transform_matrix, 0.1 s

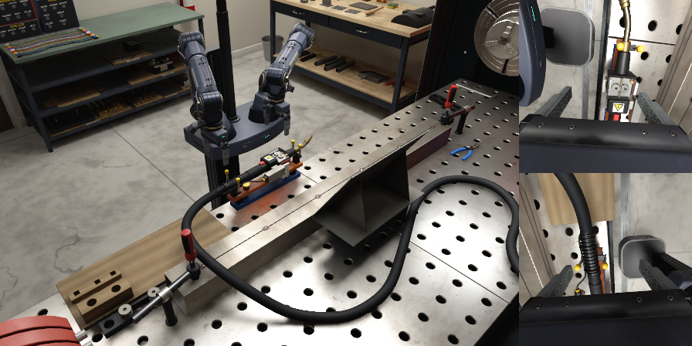R 371 -384 1107, 1 -1 -100, -100 -2 -1, 110. L 365 -71 1107, 0 0 -100, 100 2 0, 110. Base. Camera 1505 -1093 1988, -63 51 -59, 64 77 -2
right matrix: 0.018 -1.000 0.006 0.371 -1.000 -0.018 -0.008 -0.384 0.009 -0.006 -1.000 1.107; gripper: 0.110
left matrix: -0.021 1.000 0.003 0.365 1.000 0.021 -0.001 -0.071 -0.001 0.003 -1.000 1.107; gripper: 0.110
base: 0.000 0.000 0.000

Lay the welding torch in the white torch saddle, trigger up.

right matrix: 0.021 -1.000 0.002 0.371 -1.000 -0.021 -0.001 -0.381 0.001 -0.002 -1.000 1.107
left matrix: -0.021 1.000 0.003 0.365 1.000 0.021 -0.001 -0.071 -0.001 0.003 -1.000 1.106
